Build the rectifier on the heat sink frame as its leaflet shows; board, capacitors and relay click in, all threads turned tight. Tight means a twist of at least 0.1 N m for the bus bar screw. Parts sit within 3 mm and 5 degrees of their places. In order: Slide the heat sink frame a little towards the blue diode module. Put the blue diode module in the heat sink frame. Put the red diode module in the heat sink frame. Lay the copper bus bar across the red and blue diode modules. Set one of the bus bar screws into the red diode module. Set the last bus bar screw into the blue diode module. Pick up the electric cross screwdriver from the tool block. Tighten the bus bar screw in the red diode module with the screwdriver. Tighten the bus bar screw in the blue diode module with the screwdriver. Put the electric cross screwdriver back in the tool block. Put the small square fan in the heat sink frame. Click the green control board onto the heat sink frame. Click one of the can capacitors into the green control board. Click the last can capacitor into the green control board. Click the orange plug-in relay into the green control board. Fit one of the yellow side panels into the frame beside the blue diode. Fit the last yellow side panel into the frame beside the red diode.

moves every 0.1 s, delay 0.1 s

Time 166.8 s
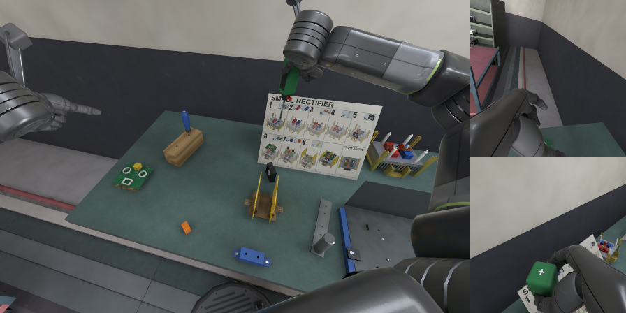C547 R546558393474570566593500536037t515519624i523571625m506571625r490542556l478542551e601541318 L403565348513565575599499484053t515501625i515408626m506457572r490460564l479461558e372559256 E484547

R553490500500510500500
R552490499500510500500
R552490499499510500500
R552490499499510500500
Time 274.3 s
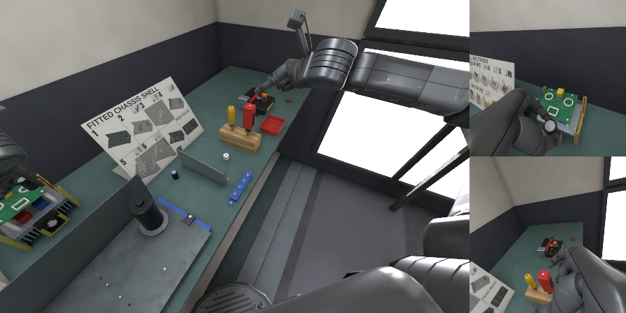C547 R522564381433564538549500587047t515504625i515589625m506544574r490540566l479539560e610544307 L358600320485591540594500535011t517473624i515439626m506455563r490457556l478458551e363545238 E484547

L448500495500489500500
L448503494500489500500
L449506495500489500500
L457515496500491501500
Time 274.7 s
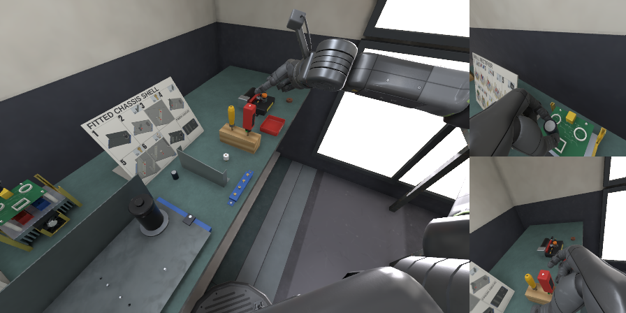C547 R522564381433564538549500587047t515504625i515589625m506544574r490540566l479539560e610544307 L336600317479591537587499550011t517473624i515439626m506455563r490457556l478458551e362546235 E484547

L468527498500493501500
L480535499500496500500
L490534500500498500500
L496525500
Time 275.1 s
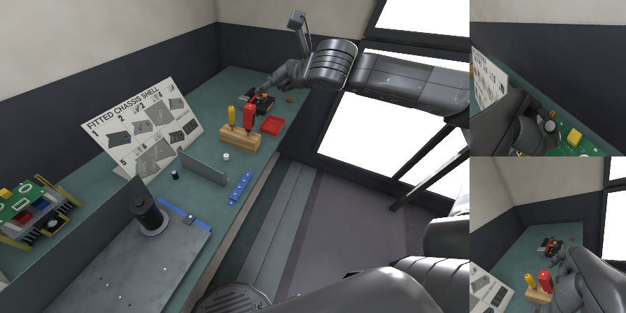C547 R522564381433564538549500587047t515504625i515589625m506544574r490540566l479539560e610544307 L324611315476591535582500557011t517473624i515439626m506455563r490457556l478458551e363550238 E484547

L499512501
L499504501t500480494e500494498
L499502501e499496497
Le499499495
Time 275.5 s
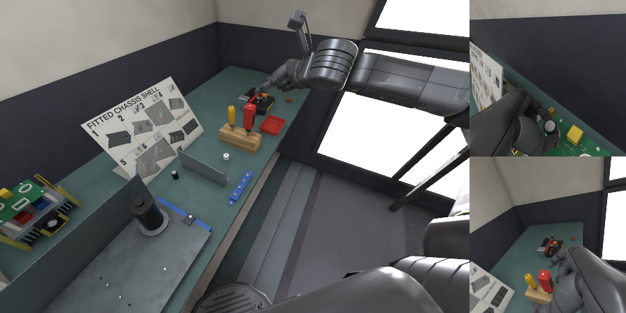C547 R522564381433564538549500587047t515504625i515589625m506544574r490540566l479539560e610544307 L324615315475590535582500558011t516473624i515439626m506455563r490457556l478458551e363551240 E484547

hold
hold
hold
L497503501499500500500
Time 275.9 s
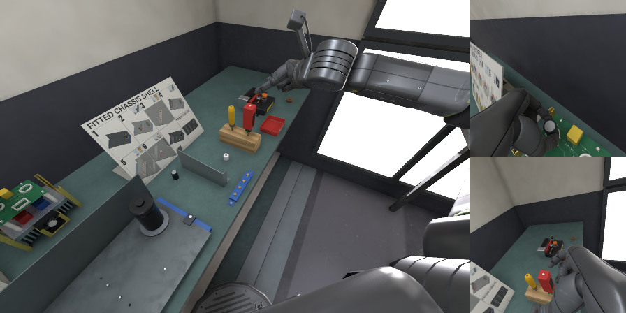C547 R522564381433564538549500587047t515504625i515589625m506544574r490540566l479539560e610544307 L324615315475590535582500558011t515473624i515439626m506455563r490457556l478458551e363551240 E484547

L496504500
L496505500499500499500
L496505500499500499500
L498505500
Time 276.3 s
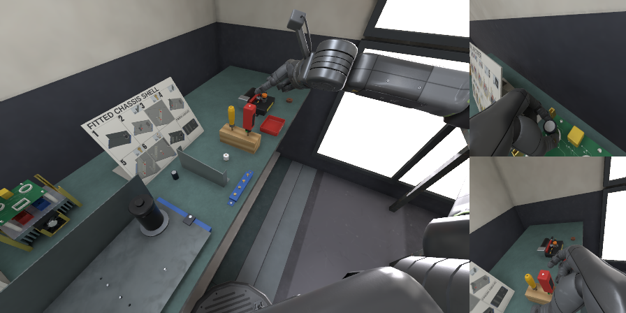C547 R522564381433564538549500587047t515504625i515589625m506544574r490540566l479539560e610544307 L323616315476591534582500558011t515473624i515439626m506455563r490457556l478458551e363551240 E484547

L498506501
L498506501
L498505501
L499506501
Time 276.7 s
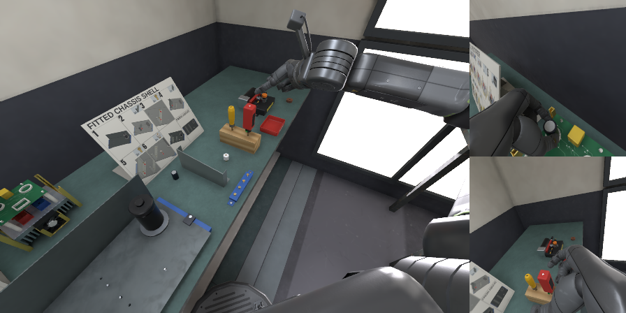C547 R522564381433564538549500587047t515504625i515589625m506544574r490540566l479539560e610544307 L323618314476591533582500558011t515473624i515439626m506455563r490457556l478458551e363552240 E484547

L499506501
hold
L498503501
hold
hold
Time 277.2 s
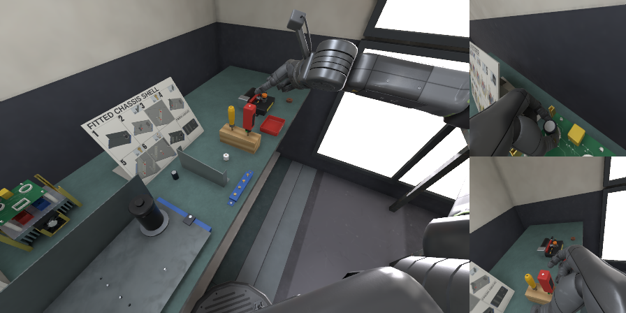C547 R522564381433564538549500587047t515504625i515589625m506544574r490540566l479539560e610544307 L323619314476591534582500558011t515473624i515439626m506455563r490457556l478458551e363552241 E484547

hold
hold
L498504501
hold
L498504502
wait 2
L498505501t501485496i503516495
Lt500495499i501505499
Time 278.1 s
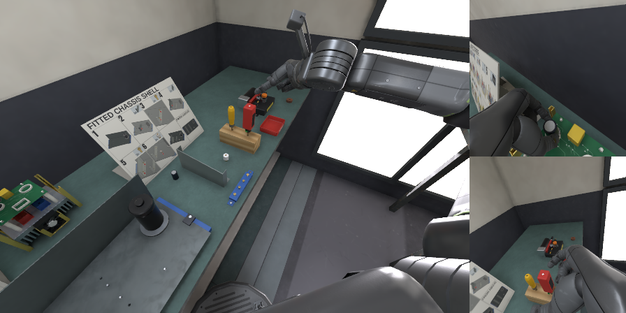C547 R522564381433564538549500587047t515504625i515589625m506544574r490540566l479539560e610544307 L323619315476591533582500558011t515473624i515439626m506455563r490457556l478458551e363552241 E484547

Lt500501500i500499500
Lt500501500i499499500
Lt500502500i499498500
Lt500502500
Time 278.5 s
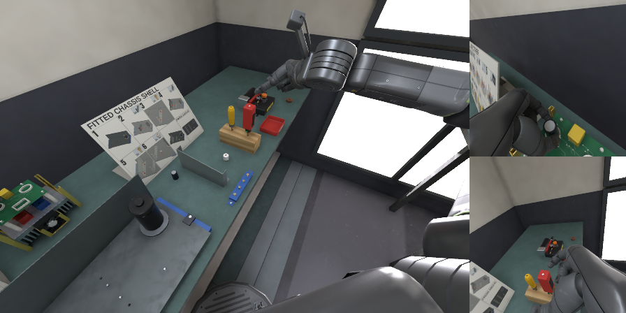C547 R522564381433564538549500587047t515504625i515589625m506544574r490540566l479539560e609544308 L322619314476591533582500558013t516475624i516437626m506455563r490457556l478458551e363552241 E484547

Lt500505500i500493500m500500502r500501501l500501501
Li500494499r500501502l501502503
Lt500501500m500501507r500502506l501502505
Lt500498500m500500506r500501504
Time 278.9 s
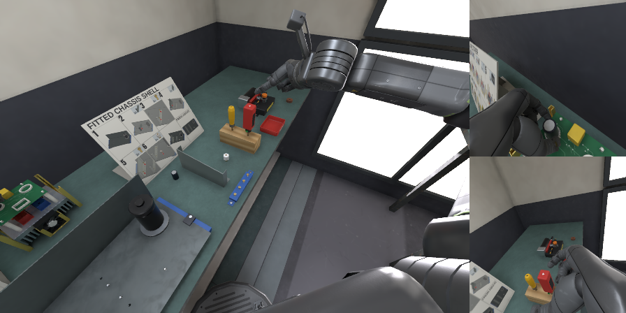C547 R522564381433564538549500587047t515504625i515589625m506544574r490540566l479539560e610544307 L323620314476591533582500558020t515479624i515432626m506455564r490458557l478460552e363552241 E484547

L498501501m500501504
L498495501m500500502r500502503l500500502
L498488502m500500502r500502503
L498487501m500500502r500501503l500500502
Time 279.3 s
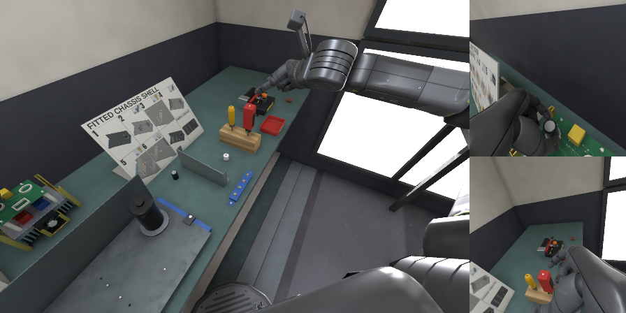C547 R522564381433564538549500587047t515504625i515589625m506544574r490540566l479539560e610544307 L323618314476591533582500558019t516477624i515430625m506456570r490459562l479461556e363552240 E484547

L499489502m500500502r500500502l500500502
L504495505m500500502
L509500508m500500502r500499501
L511502509m500500502r500499501
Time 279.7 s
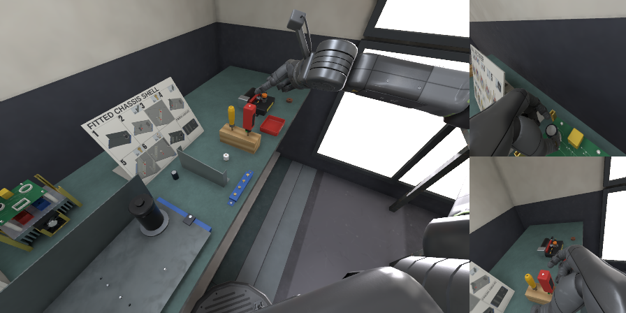C547 R522564381433564538549500587047t515504625i515589625m506544574r490540566l479539560e610544307 L324613315476591533582500558019t516477624i515430625m506456572r490461565l478461559e363550240 E484547

L509503508
L505505506
L500507503
L498509501
